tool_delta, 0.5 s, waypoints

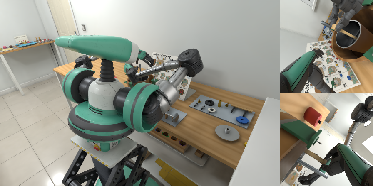R -70 407 1028, 48 8 87, -88 1 48, 5, tips 15 32 124, 16 60 126, 6 45 63, -10 43 56, -22 42 50. L -4 445 1160, 28 89 35, -78 0 63, 96, tips 15 26 115, 21 -119 116, 4 -120 117, -13 -120 113, -27 -114 95. Base. Camera 669, -5 52 86, 100 9 0

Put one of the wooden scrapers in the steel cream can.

R546500503500500500495t501512497i501489497m500500500r500500500l501500500 L500500500t500501499i500500500m500500500r500500500l499498498 B500500500
